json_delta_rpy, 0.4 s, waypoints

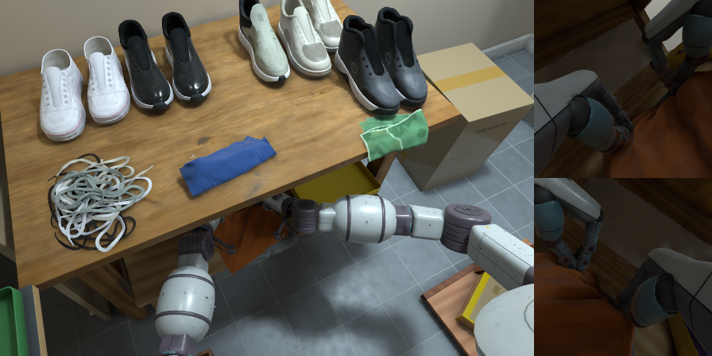R 937 75 383, 42 11 -90, 87 22 44, 0, tips 17 61 149, 31 56 152, 5 66 156. L 964 203 382, 42 -27 -87, -73 46 -50, 0, tips 21 -53 152, 31 -64 155, 6 -61 153. Base. Camera 342 345 1495, 50 -25 -83, -43 -90 1

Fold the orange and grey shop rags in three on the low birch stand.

{"right": {"position": {"x": 6.4, "y": -19.5, "z": -1.5}, "rotation": {"roll": -0.4, "pitch": 0.3, "yaw": 0.0}, "thumb": {"thumb_x": 7.1, "thumb_y": 14.2, "thumb_z": -5.7}, "index": {"index_x": -2.1, "index_y": -10.9, "index_z": -5.4}, "middle": {"middle_x": 2.2, "middle_y": -12.0, "middle_z": -6.4}}, "left": {"position": {"x": 0.2, "y": -0.5, "z": -3.3}, "rotation": {"roll": 0.0, "pitch": 0.1, "yaw": 0.0}, "thumb": {"thumb_x": 2.2, "thumb_y": -12.7, "thumb_z": -4.6}, "index": {"index_x": -2.0, "index_y": 13.3, "index_z": -5.4}, "middle": {"middle_x": 0.8, "middle_y": 2.9, "middle_z": -1.4}}, "base": {"forward": 0.7, "left": 0.5, "turn_left": 0.0}}
